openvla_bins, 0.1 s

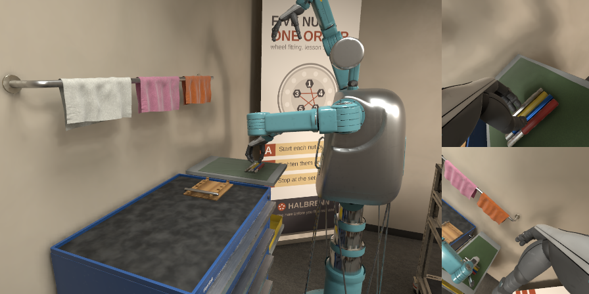R 296 -493 1301, 1 97 24, -89 -10 44, 96, tips 15 -12 123, 21 106 124, 4 106 125. L 179 68 1476, 1 97 25, 88 11 -45, 21, tips 15 -28 124, 21 -65 125, 4 -64 125. Base. Camera 1439, -1 -97 -24

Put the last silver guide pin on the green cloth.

128 128 128 128 128 128 255 128 128 128 128 128 128 128 128 128 126 122 125 128 131 129 56 128 128 128 128 128 128 128 128 128 128 128 128
